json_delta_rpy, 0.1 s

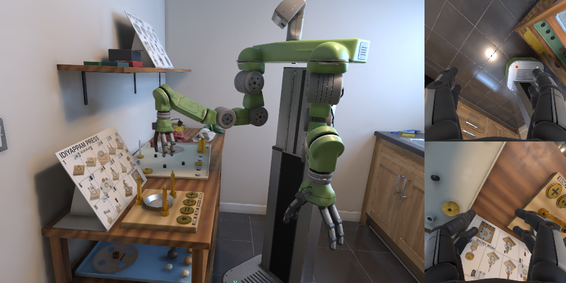R 484 -297 1017, 1 2 -100, 4 100 2, 69, tips 19 -42 147, 18 43 147, -18 42 147, -18 -42 147. L 357 392 953, 0 0 -100, 0 -100 0, 126, tips 18 74 147, 18 -74 147, -18 -74 147, -18 74 147. Base. Camera 979 749 1378, -57 -78 -26, -81 58 4

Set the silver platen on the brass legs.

{"right": {"position": {"x": -10.5, "y": -21.6, "z": -3.9}, "rotation": {"roll": -0.7, "pitch": 0.1, "yaw": 0.1}, "grip": 0.55}}
